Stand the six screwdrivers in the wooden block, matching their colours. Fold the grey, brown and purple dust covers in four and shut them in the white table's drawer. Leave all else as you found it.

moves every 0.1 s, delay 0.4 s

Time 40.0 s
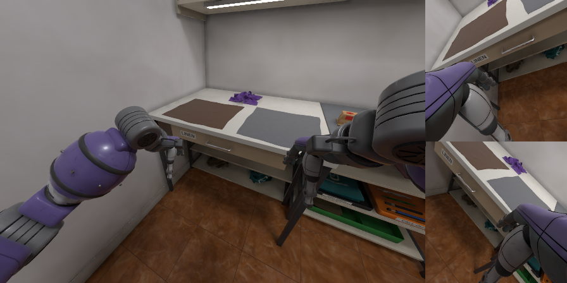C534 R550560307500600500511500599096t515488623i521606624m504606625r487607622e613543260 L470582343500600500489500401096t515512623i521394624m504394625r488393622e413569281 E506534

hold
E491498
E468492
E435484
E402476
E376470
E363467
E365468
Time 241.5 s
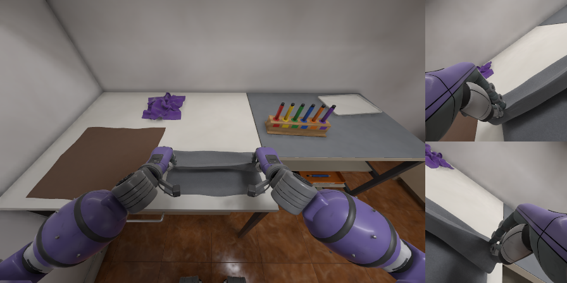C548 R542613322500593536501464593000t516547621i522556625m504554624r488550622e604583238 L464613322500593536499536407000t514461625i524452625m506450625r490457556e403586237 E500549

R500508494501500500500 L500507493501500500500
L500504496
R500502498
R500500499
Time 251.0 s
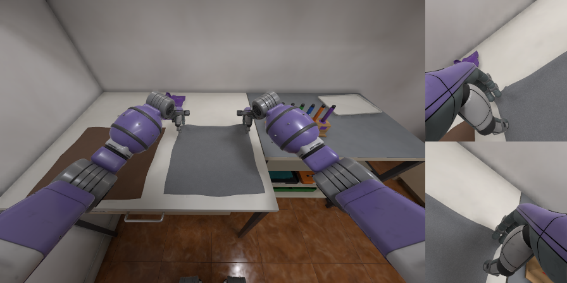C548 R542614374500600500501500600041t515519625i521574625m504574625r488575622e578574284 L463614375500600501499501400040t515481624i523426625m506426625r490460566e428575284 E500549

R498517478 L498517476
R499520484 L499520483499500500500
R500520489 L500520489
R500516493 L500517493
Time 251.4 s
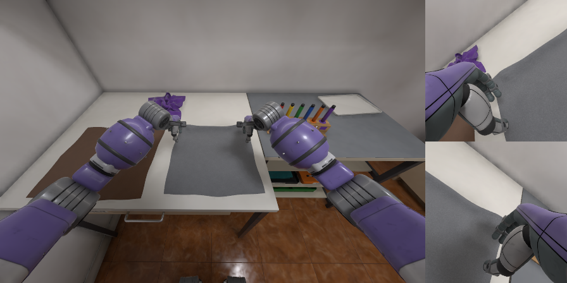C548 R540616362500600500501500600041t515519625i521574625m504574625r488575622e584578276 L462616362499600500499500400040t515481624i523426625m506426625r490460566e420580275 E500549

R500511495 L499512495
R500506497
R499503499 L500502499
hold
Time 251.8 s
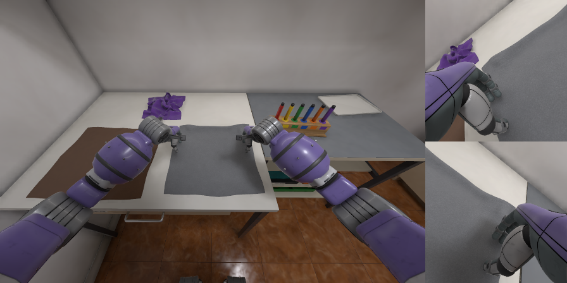C548 R540624356500600500501500600041t515519625i521574625m504574625r488575622e585582271 L461624356500600500499500400040t515481624i523426625m506426625r490460566e419583270 E500549

hold
L501500500
R500501500 L501501500
R500502500 L500502500
R500503500 L500503500
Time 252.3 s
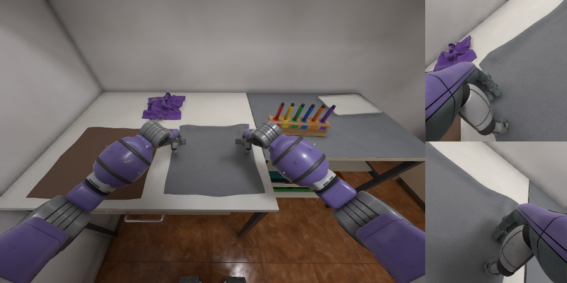C548 R540626355500600500501500600040t515519625i521574625m504574625r488575622e585583271 L461626355499600499499499400040t515481624i523426625m506426625r490460566e418584269 E500549

L500503500
L500503500
R500504500t500504500i500497500m500498500r500497500 Lt500498500i500502500m500502500
Rt500506500i500495500m500495500r500495500 Lt500496500i500504500m500504500
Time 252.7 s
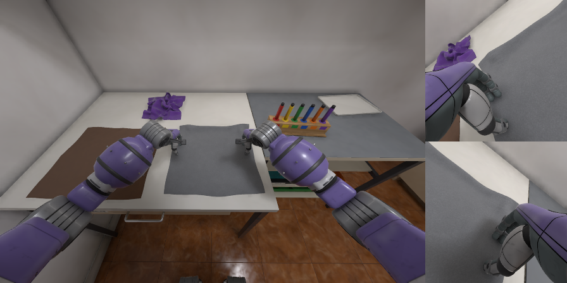C548 R540626356500600500501500600041t515519625i521574625m504574625r488575622e585583271 L461626355500600500499500400040t515481624i523426625m506426625r490460566e419584269 E500549

Rr500495500 L500504500
R501503500t500505500i500495500m500496500r500495500 Lt500496500i500504500m500504500
Rt500505500i500495500m500496500r500495500 Lt500496500i500504500m500504500
Rt500505500i500495500m500496500r500495500 Lt500496500i500504500
Rt500506500i500495500m500496500r500495500 L499503499t500496500i500504500m500504500
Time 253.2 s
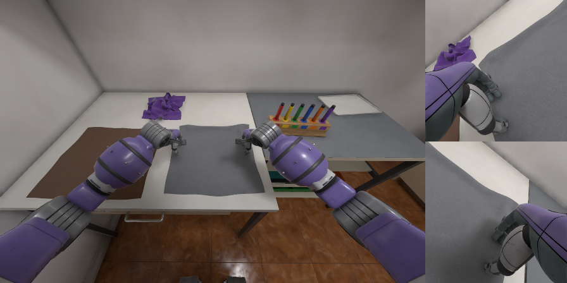C548 R540626356500600500501500600034t515522625i521570625m504570625r488570622e585583271 L462626355500600500499500400035t515479624i523429625m506429625r490460566e419584269 E500549

Rt500506500i500495500m500496500r500495500 Lt500496500i500504500m500504500
Rt500506500i500495500m500496500r500495500 Lt500495500i500504500
Rt500506499i500495500m500496500r500495500 L500503500t500495500i500504500m500504500
Rt500506499i500495500m500496500r500495500 Lt500495500i500504500m500504500
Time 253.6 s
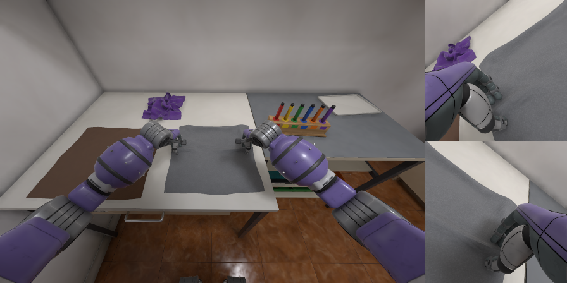C548 R540626356500600500501500600025t515526625i521565625m504565625r488564622e585583271 L462626355500600500499500400028t515476624i523433625m506433625r490460566e419584269 E500549

Rt500506500i500494500m500496500r500495500 Lt500495500i500504500
Ri500494500m500496500r500495500 Lt500495500i500504501m500504501
Rt500504500i500494500m500496500r500495500 Lt501495500i500504501m500504501
Rt500506499i500494499m500495500r500495500 Lt501495500i500505500m500504500
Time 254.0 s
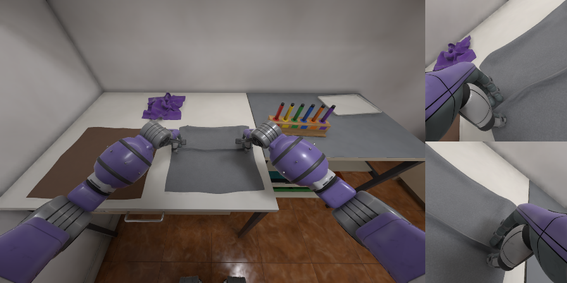C548 R540626356500600500501500600013t515532624i521559626m504561625r488558622e585583271 L462626355500600500499500400018t515471624i523438625m506438625r490460566e419584269 E500549

R500504500t500506500i500494499m500495500r500494500 Lt500495500i500507500m500506500
Rt500505500i500494499m500495500r500495500 Lt500495500i500506500m500505500
Rt500501500m500495500 Lt500495500i500506500m500505500
Ri500497499m500494499 Lt500494500i500506499m500506500
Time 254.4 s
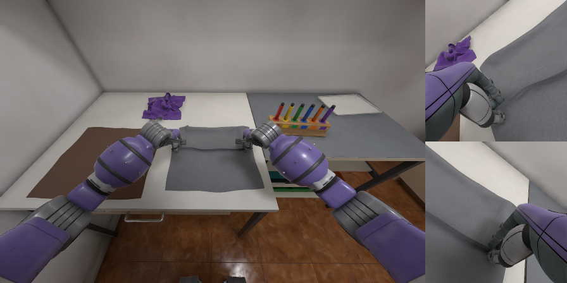C548 R540626356500600500501500600002t515537625i521552626m504555625r488552622e585583271 L462626355500600500499500400008t515465625i523443626m506443625r490460566e419584269 E500549

R501504499t501505498m500498499 Lt500492499i500506498
Rt503523492i498489496m501495497 Lt500495499i499504499m500502499
Rt505539481i497479490m501491494 Lt502477491i496512495m499509494r500499499
Rt508548471i497472485m501486492 Lt504461480i493519491m498517489r500500497
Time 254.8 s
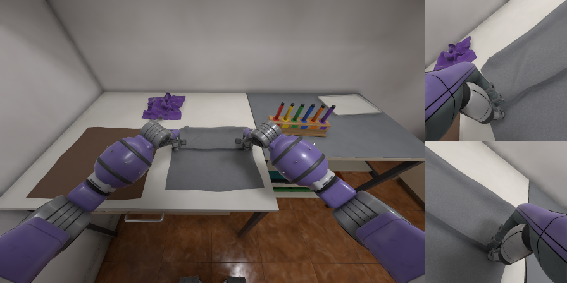C548 R540626356500600500501500600000t514536625i522551626m504551626r488547622e585583271 L462626355500600500499500400000t515463626i524448626m507448626r490460566e419584269 E500549

L500503499t507451469i491525486m497523484
Ri497473484 L499503500m497523485r500500497
Rt507546471i497472484 Li491524487r500500497
Lr500500497
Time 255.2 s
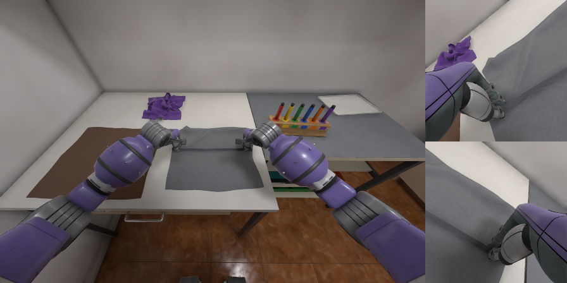C548 R540626356500600500501500600000t514540625i521550626m504551625r488547622e585583271 L462626355500600500499500400000t515462625i525450626m507448626r490460565e419584269 E500549

R501504500 Lr500500497
Lr500499497
Li491524487
R502504500 Lr500499498
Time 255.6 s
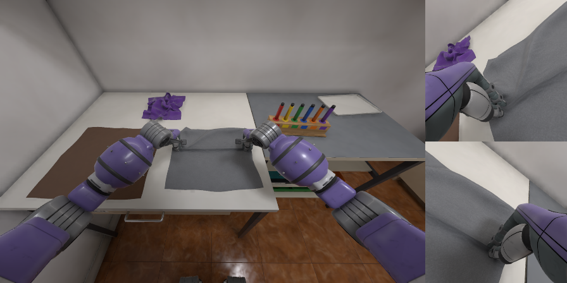C548 R539626356500600500501500600000t515541624i521551626m506551625r488547622e585583271 L462626355500600500499500400000t514460625i525450626m506449625r490460561e419584269 E500549

R502503500 L498502500r500499498
R502497500500500499500 L498496500
R502490500t507545471 L499489500r500499499
R501481500 L499481501501500500500r499499499
R501477500501500500500 L498476501502500500500
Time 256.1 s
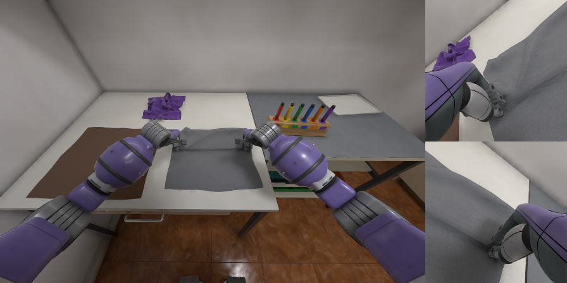C548 R539626356500600500501500600000t515541624i521551626m506551625r488547622e585583271 L462626355500600500499500400000t514460625i525451625m506449625r490459557e419584269 E500549

R501475501502500500500 L498474501
R502474501 L499474501501500500500
R502473500501500499500 L499474501502500500500
R501475500501500499500 L499475500
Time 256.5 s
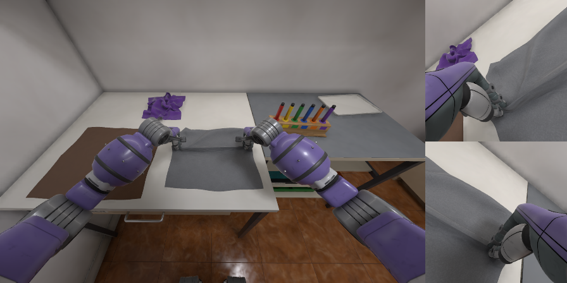C548 R539620355500600501501499600000t515541624i521551626m506551625r488547622e586581272 L462620355500600501499501400000t514460625i525451625m506449625r490457556e418583270 E500549

R501475501 L499475500501500501500
R501474501501500500500 L499474501501500501500
R500474500502500500500 L500474501501500500500
R500475500 L500474501502500500500
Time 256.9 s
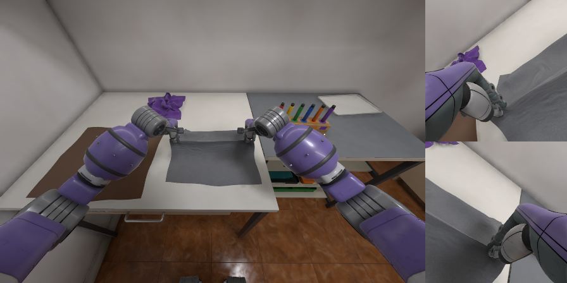C548 R539609355500600503501497600000t515541624i521551626m506551625r488547622e587579274 L462609355500600503499503400000t514460625i525451625m506449625r489457556e417580272 E500549

R500474500501500499500e503489509 L499475501
R500474500 L499475501501500500500
R500475500501500500500 L500474500501500500500
R500475501502500500500 L500474500501500500500e498488509
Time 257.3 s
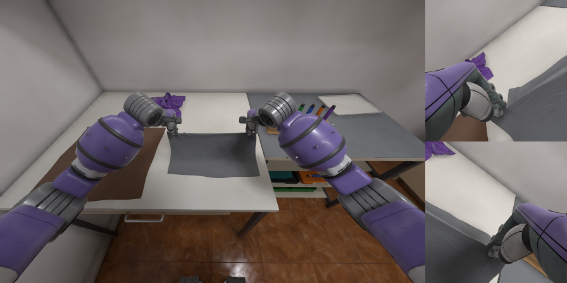C548 R539598356500600505501495600000t515541624i521551626m506551625r488547622e588576277 L462597356500600505499505400000t514460625i525451625m506449625r489457556e416577275 E500549

R500475500 L500475501501500500500
R500474500501500500500 L500475501502500500500
R500478500501500500500 L500478501
R500481501 L500481500
